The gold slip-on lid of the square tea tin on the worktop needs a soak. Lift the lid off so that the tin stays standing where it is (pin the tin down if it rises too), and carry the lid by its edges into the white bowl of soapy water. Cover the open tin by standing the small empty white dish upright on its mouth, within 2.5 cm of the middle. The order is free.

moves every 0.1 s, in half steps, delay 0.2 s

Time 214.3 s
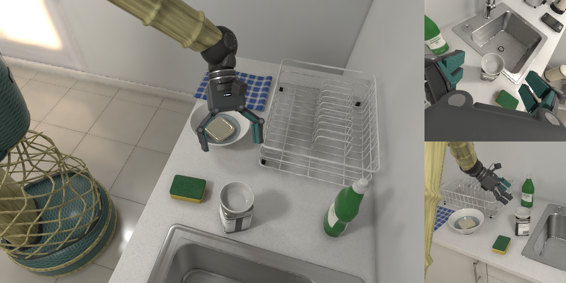C551 R513638358514567427402499480112e408529382

hold
hold
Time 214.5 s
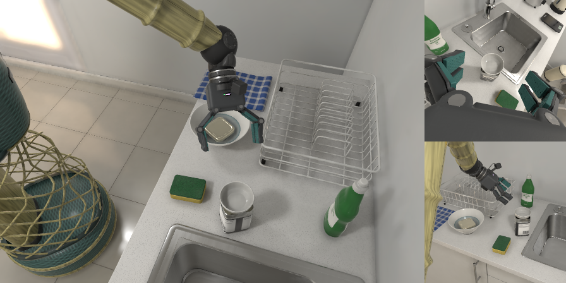C551 R513638358514567427402499480112e408529382

hold
hold
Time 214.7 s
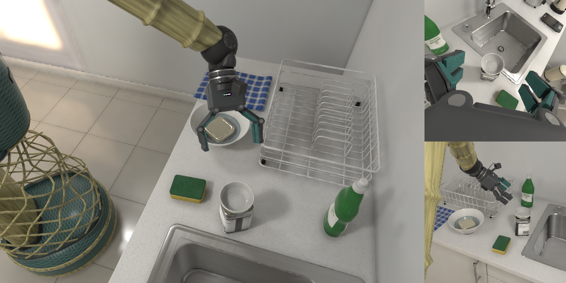C551 R513638358514567427402499480112e408530382

hold
hold
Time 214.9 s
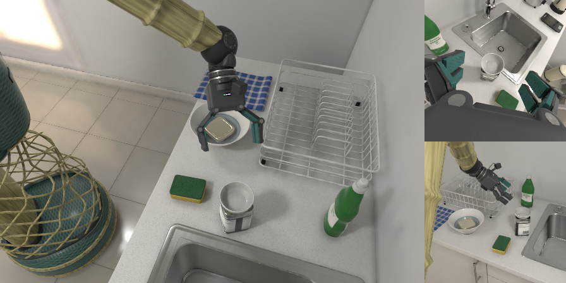C551 R513638358514567427402499480112e408530382

hold
hold
